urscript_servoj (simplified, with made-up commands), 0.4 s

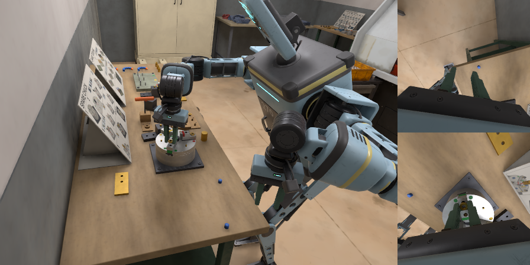R joints 119 3 -83 70 87 -97 7, 549 30 125, 0 0 -100, 87 -49 0, 18. L joints 130 84 -83 120 -80 105 -83, 383 428 182, 0 0 -100, 87 -49 0, 36. Torso joints 381. Base. Camera 714 813 661, -28 -80 -53, -96 28 8
right: servoj([2.0785, 0.0525, -1.4415, 1.2284, 1.5268, -1.6909, 0.1161])
right: rq_move(212)
left: servoj([2.2710, 1.4748, -1.4573, 2.0874, -1.3931, 1.8310, -1.4505])
left: rq_move(172)
set_torso([0.381])
set_base([0.000, 0.000, 0.0000])

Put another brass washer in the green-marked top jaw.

right: servoj([2.0577, 0.0514, -1.4504, 1.2319, 1.5108, -1.6754, 0.1186])
right: rq_move(221)
